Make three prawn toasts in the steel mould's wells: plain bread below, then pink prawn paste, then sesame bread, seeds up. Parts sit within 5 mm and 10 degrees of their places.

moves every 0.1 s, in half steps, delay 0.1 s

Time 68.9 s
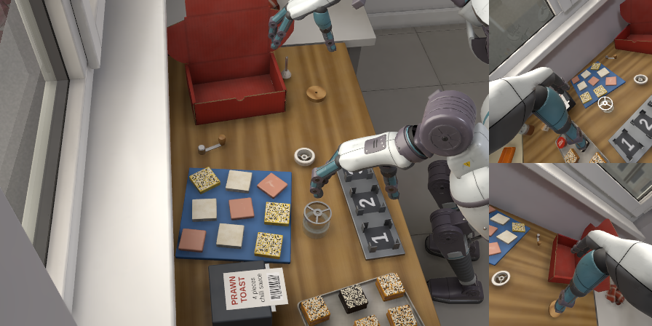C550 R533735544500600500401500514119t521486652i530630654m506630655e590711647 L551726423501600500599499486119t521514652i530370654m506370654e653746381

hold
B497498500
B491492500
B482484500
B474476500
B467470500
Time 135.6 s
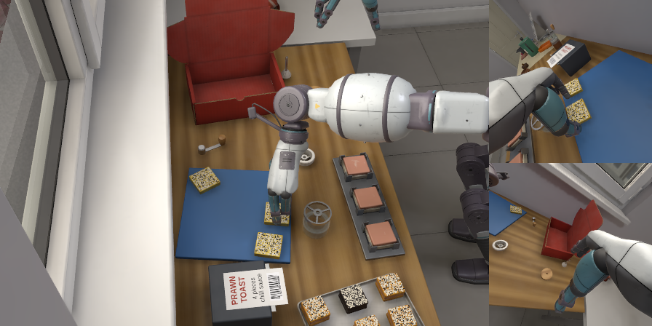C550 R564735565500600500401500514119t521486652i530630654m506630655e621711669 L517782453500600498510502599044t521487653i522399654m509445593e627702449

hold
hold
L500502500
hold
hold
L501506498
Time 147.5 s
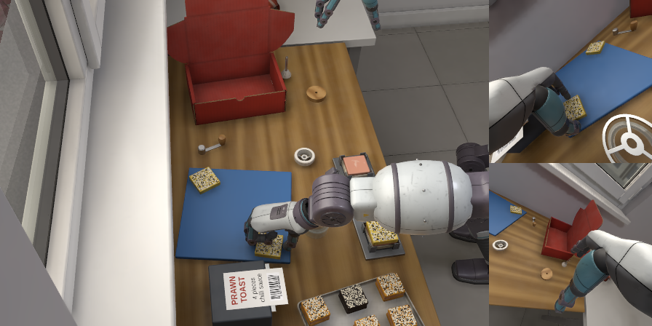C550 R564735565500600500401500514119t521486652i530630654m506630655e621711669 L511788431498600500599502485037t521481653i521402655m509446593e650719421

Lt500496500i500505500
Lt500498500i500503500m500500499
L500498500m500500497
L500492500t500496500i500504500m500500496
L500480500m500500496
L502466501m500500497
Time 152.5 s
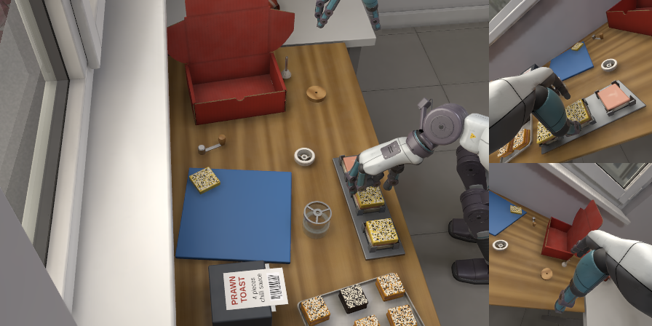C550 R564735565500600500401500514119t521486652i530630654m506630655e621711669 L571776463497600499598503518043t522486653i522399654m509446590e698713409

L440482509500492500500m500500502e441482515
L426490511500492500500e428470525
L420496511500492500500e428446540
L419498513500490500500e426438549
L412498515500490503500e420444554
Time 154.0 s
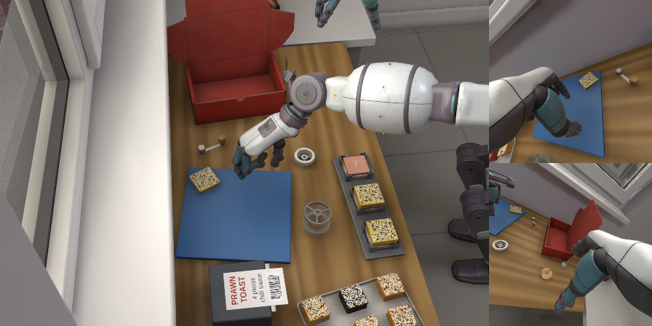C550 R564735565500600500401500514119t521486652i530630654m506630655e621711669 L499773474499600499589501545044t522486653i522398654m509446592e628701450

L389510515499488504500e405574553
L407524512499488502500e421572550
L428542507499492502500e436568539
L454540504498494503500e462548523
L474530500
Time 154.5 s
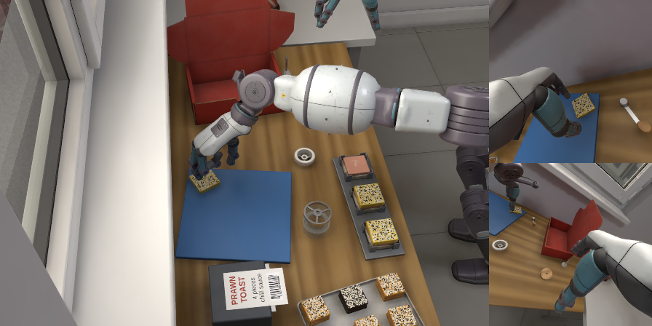C550 R563735565500600500401500514119t521486652i530630654m506630655e621711669 L475779478499600499585501553044t522486653i522398654m509446592e609718462

L490512500
L497506500500500503500
hold
hold
hold
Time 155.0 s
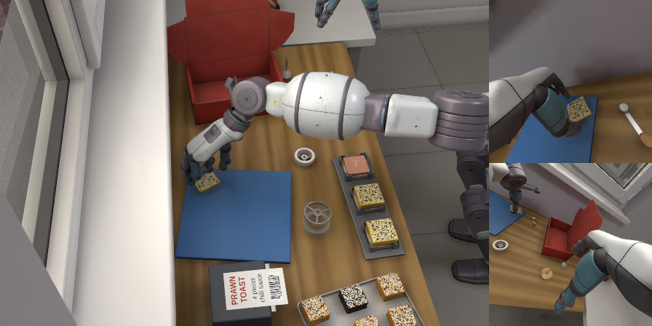C550 R564735565500600500401500514119t521486652i530630654m506630655e621711669 L473782478498600499584503554044t522486653i522398654m509446592e608719462

hold
L496502502
L494506505
L494510505500498500500
L493510502
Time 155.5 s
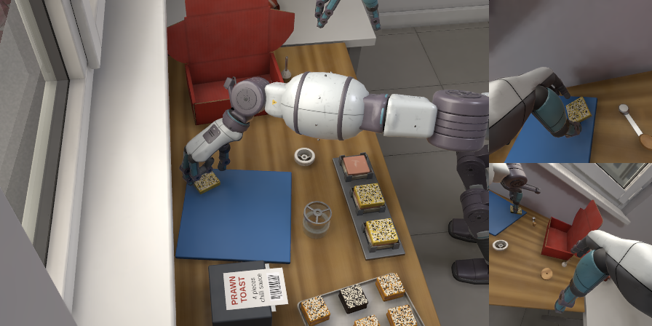C550 R564735565500600500401500514119t521486652i530630654m506630655e621711669 L472783478498600499584503554044t522486653i522398654m509446592e607720463

L497518500
L500524500
L501522498
L498512499
hold
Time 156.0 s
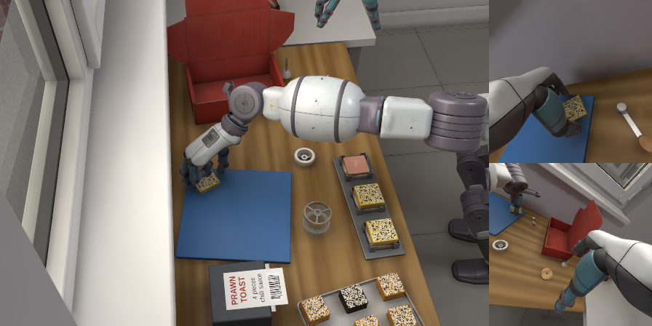C550 R564735565500600500401500514119t521486652i530630654m506630655e621711669 L471788478498600499584503555044t522486653i522398654m509446592e606722463

hold
hold
L500500500t500497500i500502500
L499502502t500494500i500505500
hold
Lt500496500i500505500
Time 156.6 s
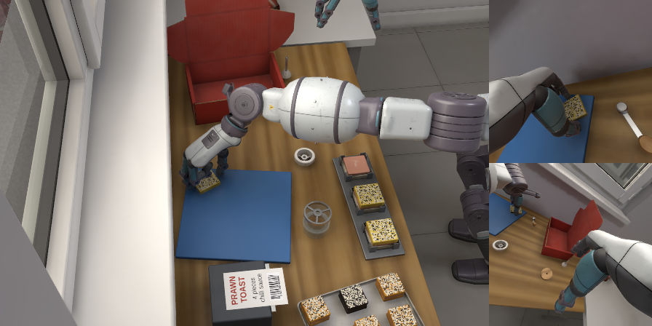C550 R564735565500600500401500514119t521486652i530630654m506630655e621711669 L471788479498600499584503554038t522483653i522401654m509446592e606722464

Lt500496500i500505500
Lt500500501i500501500
L501498498t500497500i500502500m500500498
L500492500m500500496
L500480500t500496500i500503500
L502466501i500504500m500500496
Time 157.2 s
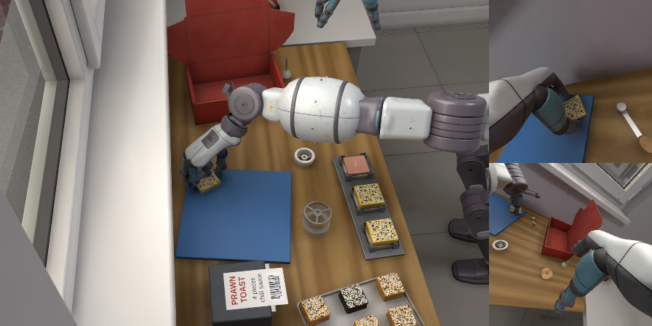C550 R564735565500600500401500514119t521486652i530630654m506630655e621711669 L471787479498600499584503554035t521480653i521404655m509446589e606721464

L507452501
L516444502500502500500t500496500
L538448504500504500500i500504500m500500499
L561458507500508500500
L586474506500510500500
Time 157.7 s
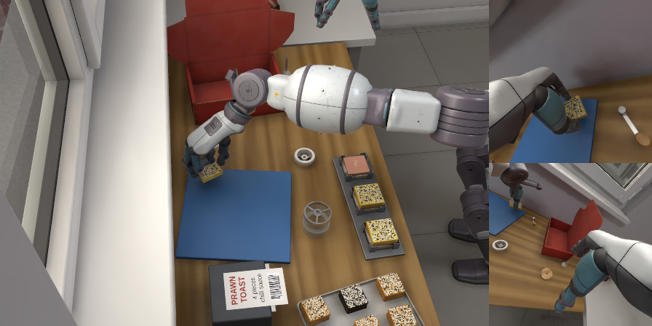C550 R563735565500600500401500514119t521486652i530630654m506630655e621711669 L476775479497600498585503553033t521479653i521405655m509446586e613714458

L605486508501512498500
L614496510500514497500
L614498513500514497500
L614500513501514498500
L613502512502514497500t501495499i501504499
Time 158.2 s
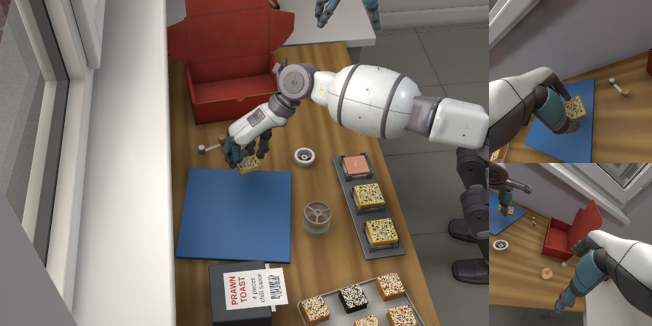C550 R564735565500600500401500514119t521486652i530630654m506630655e621711669 L503772482496600498590504543033t521479654i521406655m509446586e634710438

L614502510501514496500e575522429
L614502510501514496500e573530433
L615500511500514497500e573536435
L614500513500514497500
L614500513500514497500
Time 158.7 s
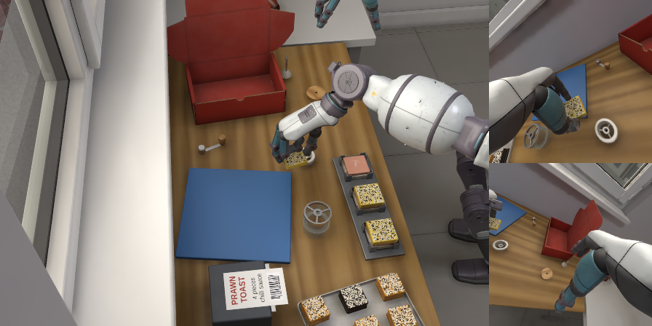C550 R564735565500600500401500514119t521486652i530630654m506630655e621711669 L532772485496600498595504531031t522478653i522406654m509446586e653718420

L614502510502514497500
L611506510502514497500
L607512510501512496500
L587522509500510497500
L563532506500508497500
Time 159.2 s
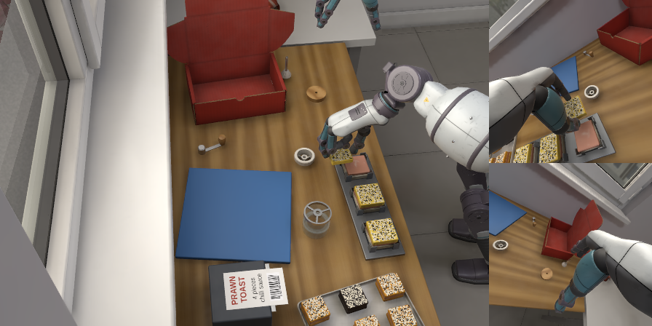C550 R564735565500600500401500514119t521486652i530630654m506630655e621711669 L561774488496600500598504520031t522477653i522406654m509446586e669733408

L540532504
L522524502
L507514501500502497500
hold
L500502500
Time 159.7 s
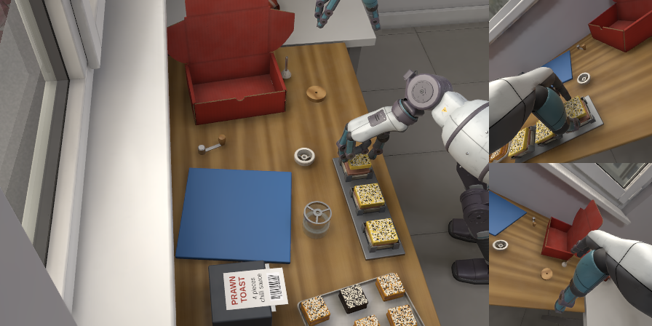C550 R564735565500600500401500514119t521486652i530630654m506630655e621711669 L568780489497600499599503517031t522477653i522407654m509446586e671739406

hold
hold
L500504500
L500508500500502500500
L500512500
L500510500
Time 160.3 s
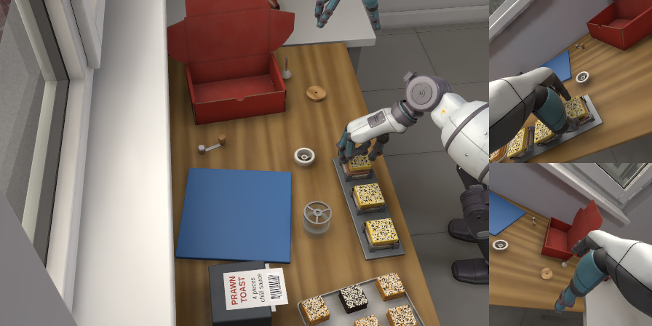C550 R564735565500600500401500514119t521486652i530630654m506630655e621711669 L568781489497600499599503516031t522477653i522407654m509446586e671740406

L500508500
L500508500
hold
hold
hold
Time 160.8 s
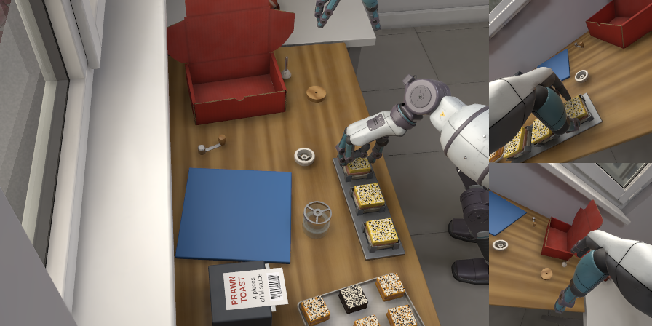C550 R564735565500600500401500514119t521486652i530630654m506630655e621711669 L568783489497600499599503516031t522477653i522407654m509446586e671740406

L500498500t500498500i500503500
L500496500t500499500i500501500
Lt500501500i500499500
L500498500
L500496500t500501500i500499500
L500490500t500501500i500499500
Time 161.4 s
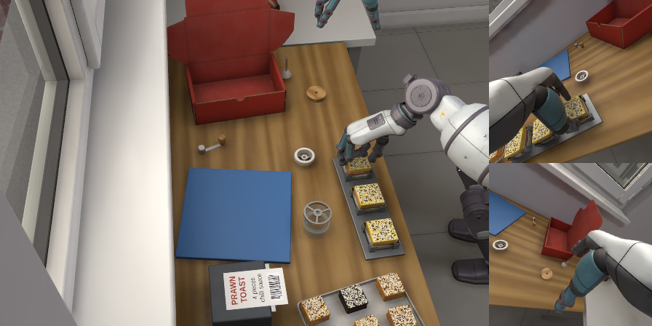C550 R564735565500600500401500514119t521486652i530630654m506630655e621711669 L568782489497600499599503516033t522479653i522405654m509446586e672740406

L500480500t500503500i500497500
L500474500t500507500i500493500m500500502
L500476500t500508500i500492500m500500504
L500480500m500500505
L504470495m500500504
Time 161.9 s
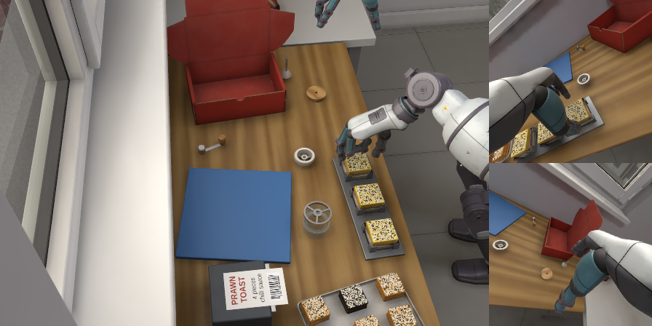C550 R564735565500600500401500514119t521486652i530630654m506630655e621711669 L568777489497600500599503516045t522487653i522397654m509446590e672738406

L509456489m500500503
L520444475
L529440459
L539450447
L544464440
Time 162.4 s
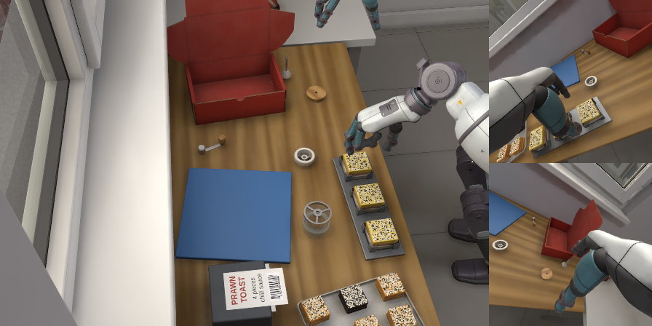C550 R564735565500600500401500514119t521486652i530630654m506630655e621711669 L574764481497600500599503516046t522488653i522396654m509446593e677744404

L539480447
L529490459
L518496476
L510496487
hold
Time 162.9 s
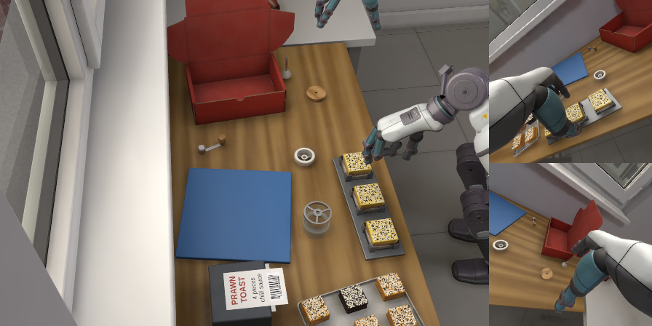C550 R564735565500600500401500514119t521486652i530630654m506630655e621711669 L581760472497600500599503516046t522488653i522396654m509446593e681757401

hold
L500502500
hold
hold
hold
